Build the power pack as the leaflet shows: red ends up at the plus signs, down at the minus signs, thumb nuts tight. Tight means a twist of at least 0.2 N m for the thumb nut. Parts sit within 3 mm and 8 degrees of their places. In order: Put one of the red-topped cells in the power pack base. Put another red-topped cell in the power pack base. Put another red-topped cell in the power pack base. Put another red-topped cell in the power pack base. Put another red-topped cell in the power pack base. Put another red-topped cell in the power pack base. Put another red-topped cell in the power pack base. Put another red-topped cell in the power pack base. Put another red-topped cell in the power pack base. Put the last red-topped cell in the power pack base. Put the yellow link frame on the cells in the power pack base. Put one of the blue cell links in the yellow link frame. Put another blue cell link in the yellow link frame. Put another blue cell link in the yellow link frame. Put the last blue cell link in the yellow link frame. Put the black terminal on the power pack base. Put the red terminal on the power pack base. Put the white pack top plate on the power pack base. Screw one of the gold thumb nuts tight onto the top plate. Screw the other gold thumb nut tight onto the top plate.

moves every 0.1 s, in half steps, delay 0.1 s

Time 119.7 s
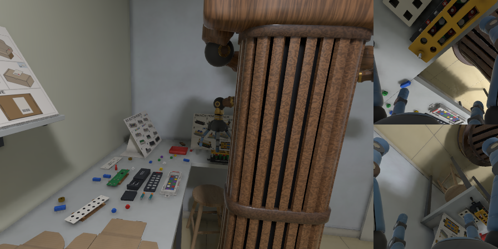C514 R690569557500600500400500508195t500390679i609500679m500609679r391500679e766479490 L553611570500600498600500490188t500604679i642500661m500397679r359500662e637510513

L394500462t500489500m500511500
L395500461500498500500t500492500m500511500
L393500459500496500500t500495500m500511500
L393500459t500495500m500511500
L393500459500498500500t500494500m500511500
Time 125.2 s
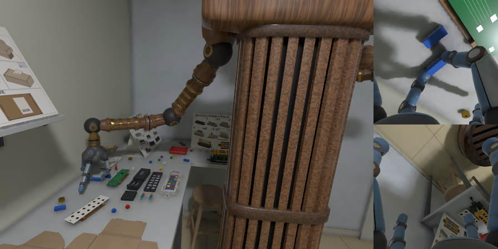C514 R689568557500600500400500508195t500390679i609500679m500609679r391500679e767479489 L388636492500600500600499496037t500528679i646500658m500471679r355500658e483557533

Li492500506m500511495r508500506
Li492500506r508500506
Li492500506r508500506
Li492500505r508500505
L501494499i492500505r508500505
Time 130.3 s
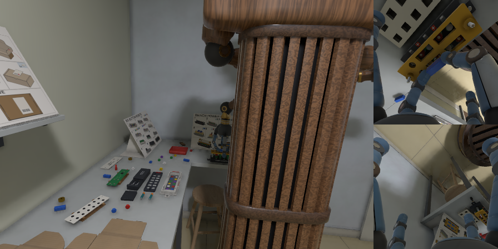C514 R690569557500600500400500508195t500390679i609500679m500609679r391500679e766479490 L568617572500600500599500488035t500526678i615500677m500472678r384500677e639494519

L497500500
L496500502
L496504502
L497506500
L499508499
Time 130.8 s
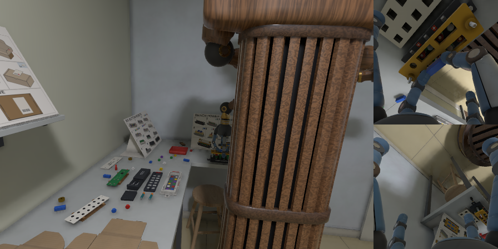C514 R690569557500600500400500508195t500390679i609500679m500609679r391500679e767479490 L568618573500600500599500488035t500526678i615500677m500472678r384500677e639495519

L499508499
hold
L499498499
hold
hold
L497500497
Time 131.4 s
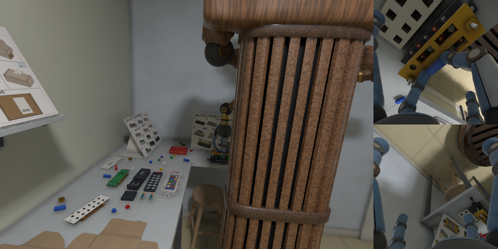C514 R690569557500600500400500508195t500390679i609500679m500609679r391500679e767479490 L568619573500600500599500488035t500526678i615500677m500472678r384500677e639496519

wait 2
Lt500494497m500509496
Lt500497499m500504499
Lt500501500m500499500
Lt500501500
Lt500502500m500498500
L499496499
L494480500
L486464503t500502500i506500497r495500497
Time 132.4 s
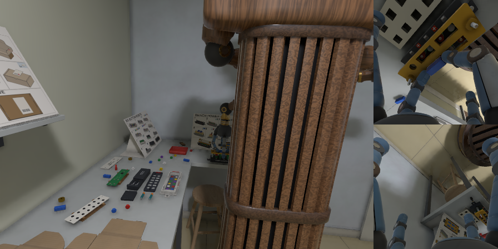C514 R690569557500600500400500508195t500390679i609500679m500609679r391500679e767479490 L568619573500600500599500488040t500529678i615500677m500470678r384500677e639496519

L461458516500496500500i516500491m500499500r484500491
L433464531500494500500t500503500i517500491m500497500r483500490
L411476541500494500500t500505500i516500490m500495500r484500490
L401488545500492500500i513500491r487500491
L400496547500492500500i512500491r490500493e444522590
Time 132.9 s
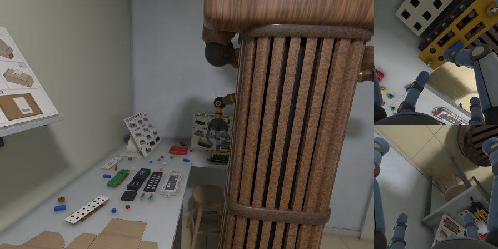C514 R690569556500600500400500508195t500390679i609500679m500609679r391500679e767479490 L555610579500600500600500491046t500533679i633500668m500467678r367500667e634495530

L400500547500492500500i509500493r492500494e439524588
L401502545501492501500r495500496e434526581
L400504544501492501500e430526577
L397504538501494501500e425526573
L395504531501492499500
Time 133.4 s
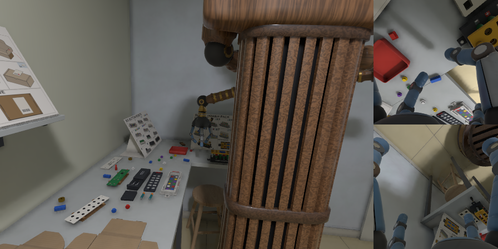C514 R690569557500600500400500508195t500390679i609500679m500609679r391500679e767479489 L528610592500600499600500499051t500536678i645500658m500464678r355500658e616501554

L395506517503492500500
L392506502501492501500
L394504482501490501500e424524547
L397506465501490501500e427520541
L406506446501492501500
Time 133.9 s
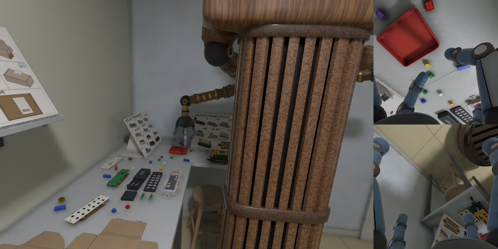C514 R690569557500600500400500508195t500390679i609500679m500609679r391500679e767479489 L502612596500600499600500506051t500536678i645500658m500464678r355500658e594509570

L415504433501492501500
L423504421500492500500
L430504414500494500500
L432506411500494500500e443528512
L434506409500494500500e437526513
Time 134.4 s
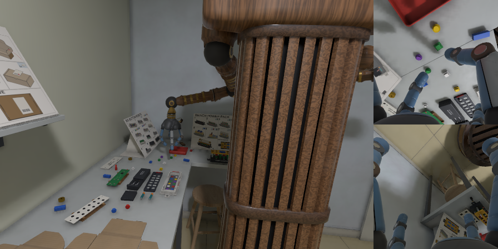C514 R690569556500600500400500508195t500390679i609500679m500609679r391500679e767479489 L477613576500600500599500514051t500536678i645500658m500464678r355500658e577517576

L434506409500494500500
L435506411500492500500
L437504409500492500500
L437504409500494500500
L434506409500494500500e421534498
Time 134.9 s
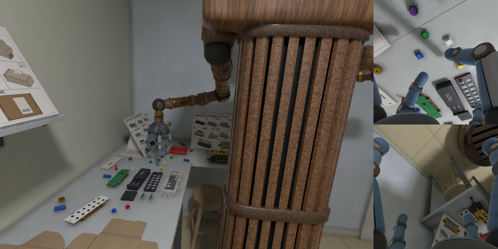C514 R690569557500600500400500508195t500390679i609500679m500609679r391500679e767479489 L460615552500600500598500520051t500536678i645500658m500464678r355500658e558526578

L434506409500494500500e415530495
L435504411500494500500e413530488
L435504411499494501500e414532481
L435506411499494501500e413532477
L435504411500492500500
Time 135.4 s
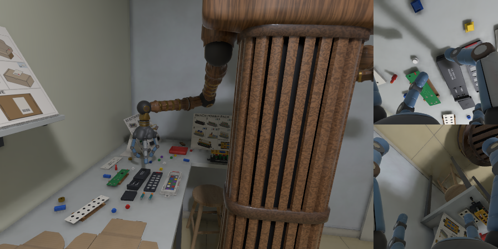C514 R690568557500600500400500508195t500390679i609500679m500609679r391500679e767479489 L443616527500600500597500526051t500536678i645500658m500464678r354500658e533535575

L437504409501492501500
L435504408500494503500
L437506409499494501500e412522460
L435504411500494500500e410514459
L435504411500494503500e413512453
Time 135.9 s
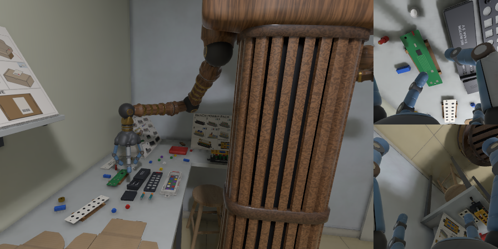C514 R689568556500600500400500508195t500390679i609500679m500609679r391500679e767479489 L425617503501600500595499532051t500536678i645500658m500464678r354500658e507543565

L437504409500494503500e417512448
L438504411500494503500e417508446
L438504411500492503500e420504443
L437504412499492501500e422500440
L435504411499494501500e424496435
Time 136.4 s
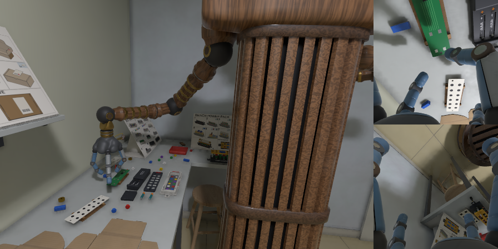C514 R689568556500600500400500508195t500390679i609500679m500609679r391500679e767479489 L408619478501600501593499537051t500536678i645500658m500464678r354500658e482545549

L435504411500494503500e426492432
L437504409500494503500e429490429
L438506411499494504500e433488428
L437508412499494504500e436484425
L437512415500494503500e440482421
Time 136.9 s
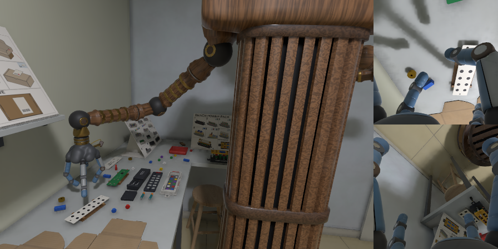C514 R689568556500600500400500508195t500390679i609500679m500609679r391500679e767479489 L391621453501600501590499543051t500536678i645500658m500464678r354500658e461542528

L440516418499494501500e447482416
L447524427497494503500e458486424
L457528444499496504500
L474528466
L489524485499498504500
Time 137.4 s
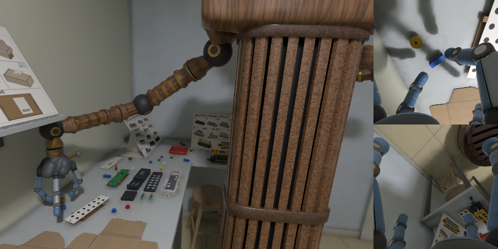C514 R689568556500600500400500508195t500390679i609500679m500609679r391500679e767479489 L377627433502600500588498547052t500536678i645500658m500464678r354500658e447538505

L497514497
hold
hold
hold
hold
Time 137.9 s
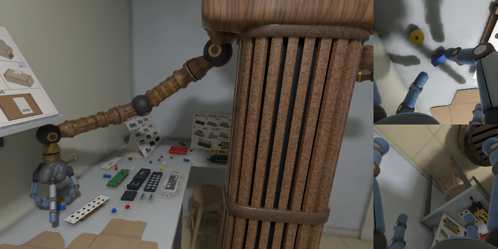C514 R689568557500600500400500508195t500390679i609500679m500609679r391500679e767479490 L375630431500600500588500548052t500536678i645500658m500464678r354500658e447539502

hold
hold
L503496500
hold
hold
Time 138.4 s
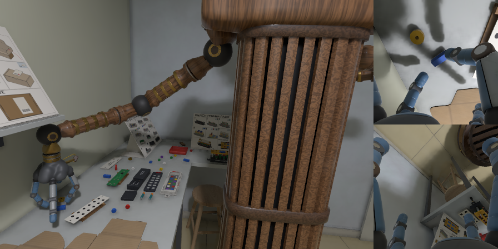C514 R689568557500600500400500508195t500390679i609500679m500609679r391500679e767479490 L375630431500600500588500548052t500536678i645500658m500464678r354500658e447539503

hold
L506502497501506499500
L510506498501512499500
L513510498500514500500
L511512500500514500500
L508516500500510500500
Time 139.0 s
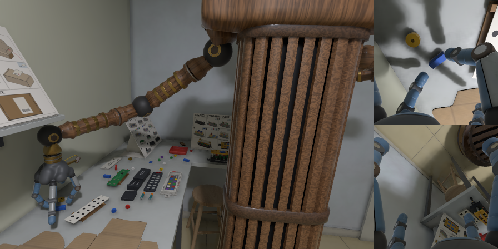C514 R689568556500600500400500508195t500390679i609500679m500609679r391500679e767479490 L377631431500600500591500542052t500536678i645500658m500464678r354500658e448540503

L504518498
L503514497
hold
L500500497
Lt500498500m500502500
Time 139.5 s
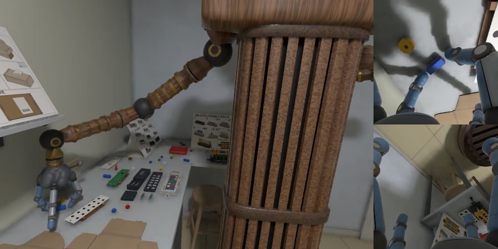C514 R689568557500600500400500508195t500390679i609500679m500609679r391500679e767479490 L378635431501600500593500538052t500536678i645500658m500464678r354500658e450542502

Lt500492500m500508500
Lt500499500m500501500
Lt500496499i498500502m500506498r502500501
Lt500497500i501500499m500504500r500500499
Lm500503501r499500499
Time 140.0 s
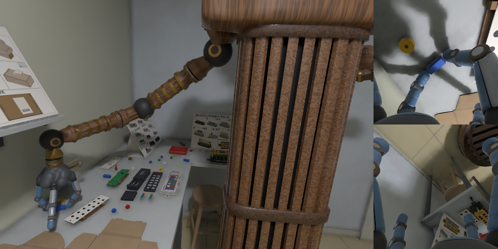C514 R689568557500600500400500508195t500390679i609500679m500609679r391500679e767479490 L378635431500600500593500538041t500530678i645500658m500470678r356500659e450542502

Lt500497501m500503501
Lt500499500i501500499m500502499
L501500499t500497498i500500499m500506497r504500503
Lt500494496i496500503m500511494r507500506
Lt500493496i493500506r508500506
Lt500492497i494500505r508500506
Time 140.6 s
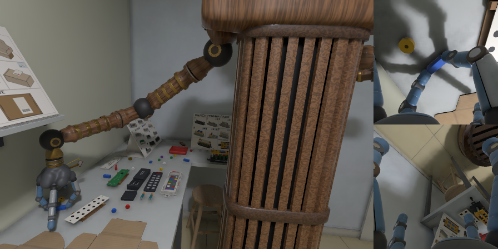C514 R689568557500600500400500508195t500390679i609500679m500609679r391500679e767479490 L378635431500600500593500538036t500528678i639500663m500473678r358500660e450542502

Li495500503r508500506
Lt500493497i495500503r508500505
L501496499m500510496r508500505
L501478499i502500499r508500505
L503462500r508500505e494486516
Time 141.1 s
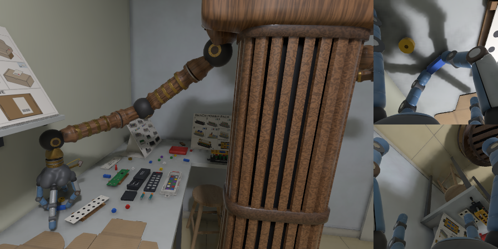C514 R689568557500600500400500508195t500390679i609500679m500609679r391500679e767479490 L378635431500600500593500538035t500527678i625500673m500473678r370500669e450542502

L506456505i504500497r508500505
L513460515r509500504
L530468538500502500500
L545476563
L557484580501502499500e552516586
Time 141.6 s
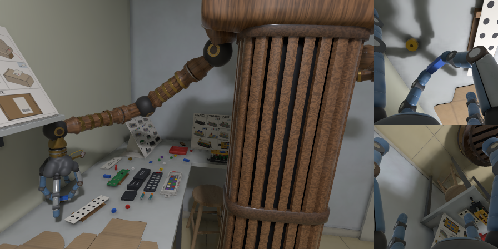C514 R689568556500600500400500508195t500390679i609500679m500609679r391500679e767479490 L381625435499600500593501537035t500527678i624500674m500472678r383500676e451541511

L562486584501504499500e558514585
L563490588e565516584
L563492588500504497500e570514578
L563494588e573512575
L563496588e574508570
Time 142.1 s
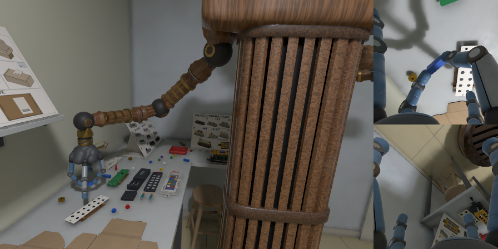C514 R689568557500600500400500508195t500390679i609500679m500609679r391500679e767479490 L396621459499600500594501534035t500527678i623500675m500472678r384500676e468546534

L563496588503504497500e577504567
L563494588e579498564
L562494589e582494562
L562496589500504497500e583490560
L562496589
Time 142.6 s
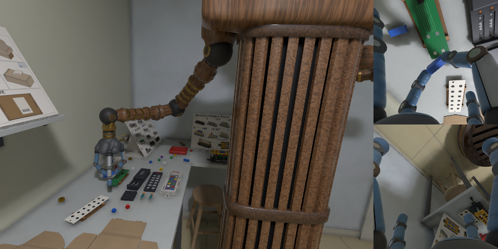C514 R689568557500600500400500508195t500390679i609500679m500609679r391500679e767479490 L413620484499600500595501532035t500527678i623500675m500472678r384500676e490547553

L563496588
L563494588503504497500
L562494589e587472547
L562494589500504497500e587468544
L561496591e588466540
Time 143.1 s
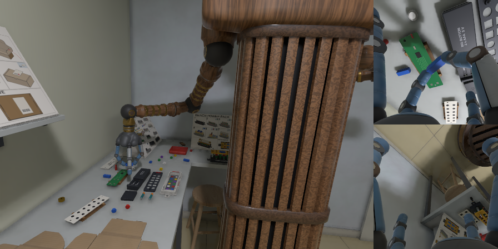C514 R690568557500600500400500508195t500390679i609500679m500609679r391500679e767479489 L430618508499600500596501529035t500527678i623500675m500472678r384500676e515542567

L560496588500504497500e589468533
L560494588e589464527
L560494588501502499500e587462523
L562494586501504499500e586462519
L559494587e584462515
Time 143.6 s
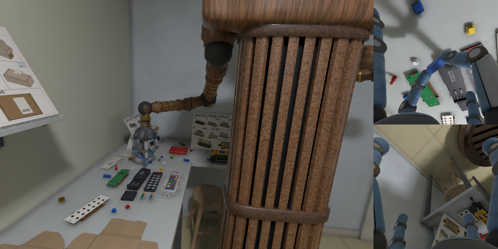C514 R690569557500600500400500508195t500390679i609500679m500609679r391500679e767479489 L446617533499600500596501526035t500527678i623500675m500472678r384500676e540533576

L559494589501504499500e580460511
L560494588
L559494587
L559494587500504497500
L559494587
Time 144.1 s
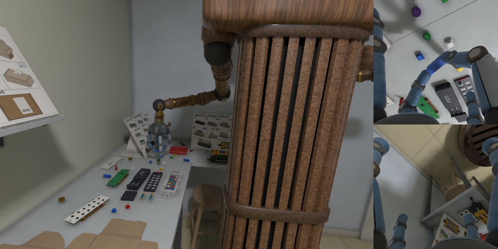C514 R690569557500600500400500508195t500390679i609500679m500609679r391500679e767479489 L463615558500600500597500524035t500527678i623500675m500472678r384500676e562522578

L560494588500504500500e565462494
L560494588501504501500e561462493
L566494582501504499500e559468489
L573494575501506499500e560470485
L582494564501506499500e566470479
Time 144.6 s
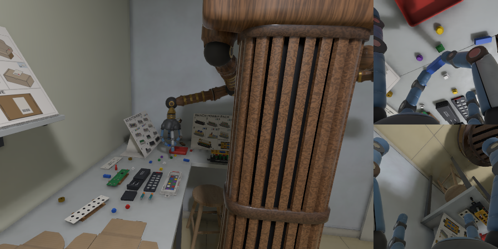C514 R690569557500600500400500508195t500390679i609500679m500609679r391500679e767479489 L478614580500600500598500520035t500527678i623500675m500472678r384500676e579513577

L590492550500508500500e571472470
L598492533500510500500e579474461
L603492515500510500500e580476454
L603492497501510499500e584474447
L603492483501512499500e582474440
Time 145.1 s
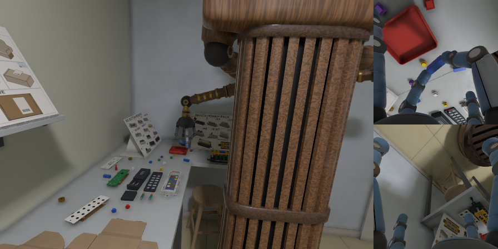C514 R690569557500600500400500508195t500390679i609500679m500609679r391500679e767479489 L506612595500600500599500512035t500527678i623500675m500472678r384500676e599506568

L602494474500512500500e579474434
L602492471500512500500
L600494467499510499500
L595494470500510497500
L559496480
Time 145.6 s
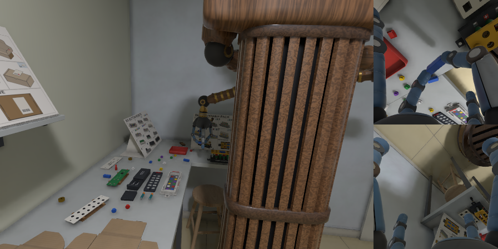C514 R690569556500600500400500508195t500390679i609500679m500609679r391500679e767479489 L535610589499600501600501502035t500527678i623500675m500472678r384500676e622498549

L517498494499502499500
hold
hold
hold
hold
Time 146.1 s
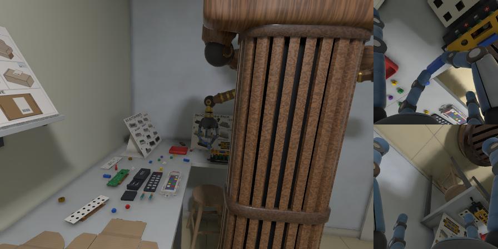C514 R690569557500600500400500508195t500390679i609500679m500609679r391500679e767479490 L542610587500600500600500499035t500527678i623500675m500472678r384500676e626497543

L498498496
hold
hold
hold
L540500486500504500500
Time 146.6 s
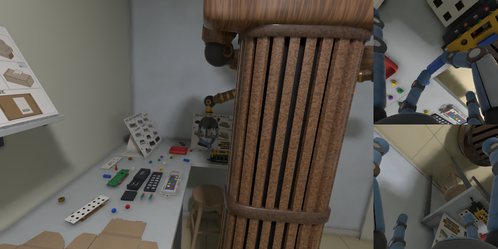C514 R690569556500600500400500508195t500390679i609500679m500609679r391500679e767479490 L542610587500600500600500499035t500527678i623500675m500472678r384500676e626497543

L582502472500510500500
L592504471501510501500e548474424
L578508474500508500500
L564516480500508500500
L550526484500506500500
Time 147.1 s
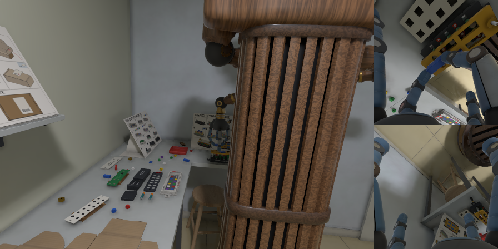C514 R690569556500600500400500508195t500390679i609500679m500609679r391500679e767479489 L562611581500600500600500492035t500527678i623500675m500472678r384500676e636492529

L532528489499504499500
L514524494
L503514497
hold
hold
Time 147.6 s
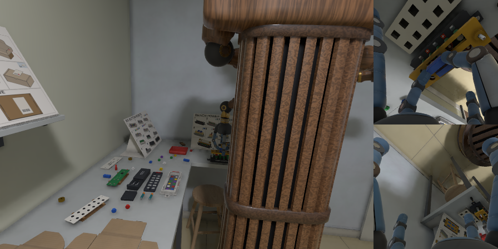C514 R690569557500600500400500508195t500390679i609500679m500609679r391500679e766479490 L568617580500600500599500489035t500527678i623500675m500472678r384500676e638494523

hold
L499502499
L499506499
L499508499
L497508497
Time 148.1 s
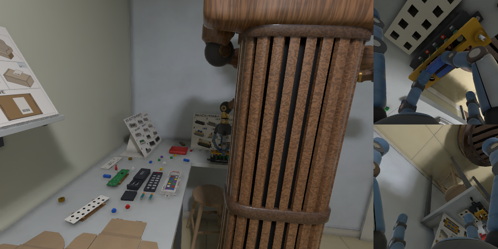C514 R690569557500600500400500508195t500390679i609500679m500609679r391500679e767479490 L569618580500600500599500489035t500527678i623500675m500472678r384500676e638495523

L497506497
hold
hold
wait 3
L499500499
hold
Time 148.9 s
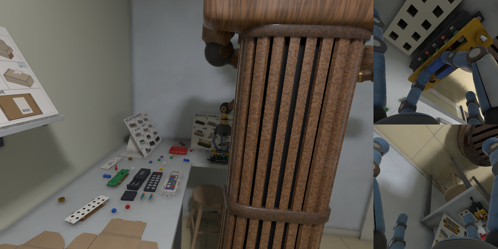C514 R690569557500600500400500508195t500390679i609500679m500609679r391500679e767479490 L568619579500600500599500489035t500527678i623500675m500472678r384500676e637496523

hold
Lt500497499i503500498m500506498
L497500497501498499500t500500501i501500500m500501500
Lt500501500m500499500
L499500499500500500500t500502500i501500499m500498500
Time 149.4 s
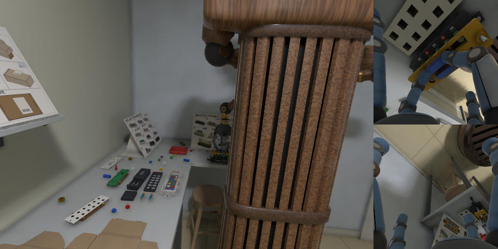C514 R690569557500600500400500508195t500390679i609500679m500609679r391500679e767479490 L568619579500600500599500489036t500528679i622500675m500472679r384500676e637496523

Lt500502499
L497498500m500498500r498500499
L496482499500498500500t500501500i505500497r495500498
L490464496500494500500i508500495r490500495
L467460492500480500500t500501500i514500490m500499500r482500490
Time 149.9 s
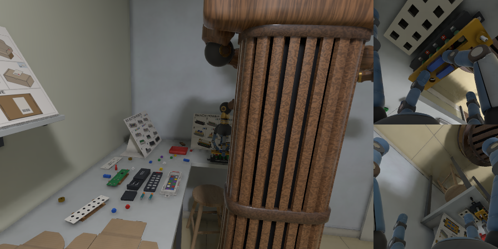C514 R690569557500600500400500508195t500390679i609500679m500609679r391500679e767479490 L568618580500600500599500490041t500530678i624500674m500470678r382500676e638495523

L439466487500466500500t500499501i519500485m500502501r475500483e488472543
L414478484500452500500t500496501m500504501
L402492483500442500500m500505500
L397498482500438500500t500494500m500506500
L399500480500438500500t500497499i501500500m500504499r499500500
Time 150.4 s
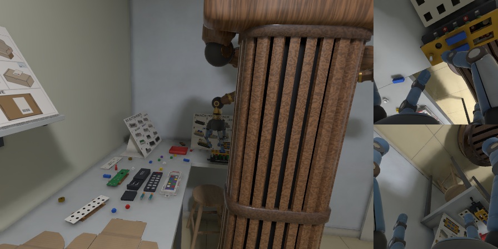C514 R690569556500600500400500508195t500390679i609500679m500609679r391500679e767479490 L551611576500600500597500526035t500527679i645500658m500472679r355500658e632490536

L400502479500440500500t500494497i497500503m500508496r504500503
L400504479500440500500t500498499i500500501m500502499r500500501
L400510479500440500500t500497499i498500502m500505498r502500501e424506585
L401522480500442500500t500495498i495500504m500507497r506500505e416512583
L409538484500448500500t500494498i491500508m500509496r508500506
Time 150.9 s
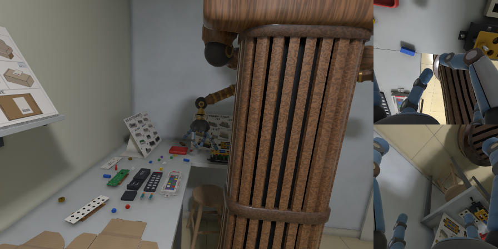C514 R690569556500600500400500508195t500390679i609500679m500609679r391500679e767479489 L524612571500600500566499575023t500522677i645500658m500479677r356500659e614492560

L421550485499454501500t500503502i503500497m500496503r496500497
L446556488499468501500i505500496
L469556493501482501500i508500493
L486544495501492501500
L494528497i502500498
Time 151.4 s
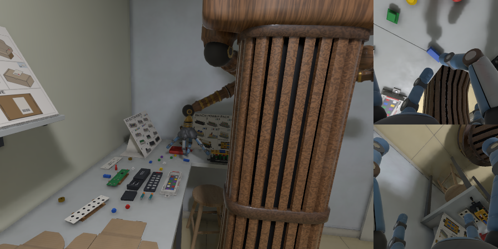C514 R690569557500600500400500508195t500390679i609500679m500609679r391500679e767479489 L507626568501600500535500594024t500522679i644500660m500479679r355500658e595501573

L499514499
hold
L499500499
hold
L499500499
L501508499500504500500
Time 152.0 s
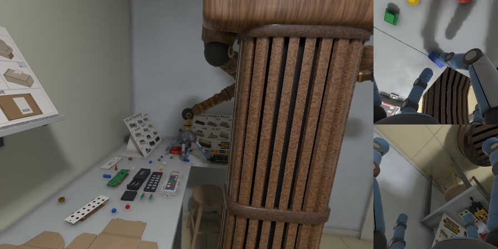C514 R690569557500600500400500508195t500390679i609500679m500609679r391500679e767479489 L506629568500600500533500594025t500523679i646500658m500478679r354500658e594504572

L501518499500508500500
L501522499
L500520500
L499514499
hold
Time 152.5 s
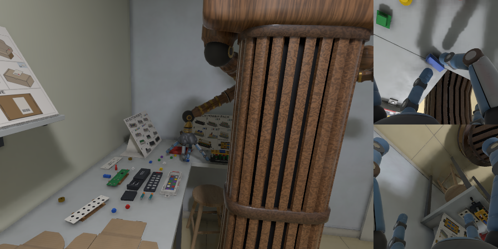C514 R690569557500600500400500508195t500390679i609500679m500609679r391500679e767479489 L507634568500600500537500593025t500523679i646500658m500478679r354500658e594507571

L497502497500502500500
Lt500497500m500503500
L499500499t500492500m500505500
Lm500505500
Lt500495500m500506500
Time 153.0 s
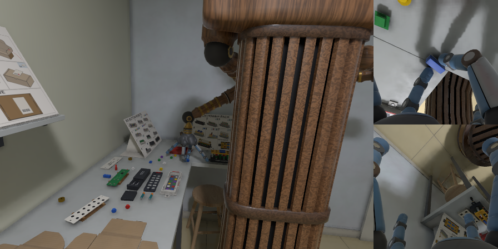C514 R690569557500600500400500508195t500390679i609500679m500609679r391500679e767479489 L507635568500600500538500593019t500519679i646500658m500480679r354500658e594508571

Lt500496500m500506500
Lt500498499m500504498r501500500
Lt500495497i495500504m500508495r505500504
Lt500492495i493500506m500512492r508500506
Li492500506m500511493r508500506
